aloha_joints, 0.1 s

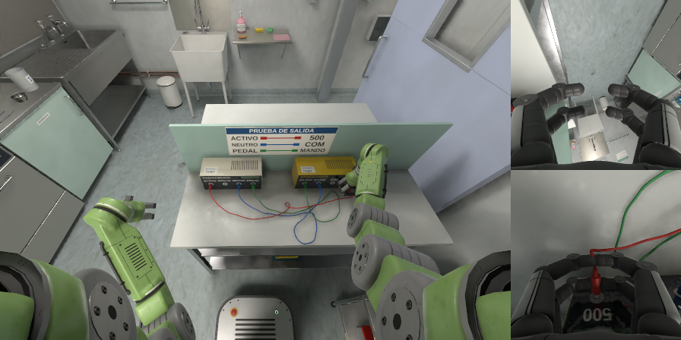R joints 25 39 3 49 143 113 28, 572 -431 36, -2 1 -100, 1 100 1, 0, tips 19 -4 128, 18 5 128, -18 11 128, -18 -11 127. L joints 35 -21 29 114 148 106 22, 427 432 160, 49 31 -82, -8 95 31, 30, tips 18 23 131, 18 -23 130, -18 -23 131, -18 23 131. Torso joints 845. Base. Head 0 52. Camera 105 -1 805, 61 0 -79, 0 -100 0
[0.607, -0.372, 0.508, 1.998, 2.582, 1.842, 0.385, 0.24, 0.018, 0.023, 0.131, 0.018, -0.023, 0.130, -0.018, -0.023, 0.131, -0.018, 0.023, 0.131, 0.440, 0.679, 0.050, 0.856, 2.494, 1.964, 0.493, 0.00, 0.019, -0.004, 0.128, 0.018, 0.005, 0.128, -0.018, 0.011, 0.128, -0.018, -0.011, 0.127, 0.845, 0.000, 0.000, 0.000, -0.001, 0.909]

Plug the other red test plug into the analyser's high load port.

[0.600, -0.364, 0.507, 1.989, 2.576, 1.842, 0.391, 0.24, 0.018, 0.024, 0.130, 0.018, -0.022, 0.130, -0.018, -0.024, 0.131, -0.018, 0.023, 0.131, 0.425, 0.784, -0.004, 0.747, 2.538, 1.874, 0.551, 0.00, 0.019, 0.016, 0.111, 0.018, -0.026, 0.099, -0.018, -0.021, 0.101, -0.018, 0.021, 0.102, 0.845, 0.000, 0.000, 0.000, -0.001, 0.909]
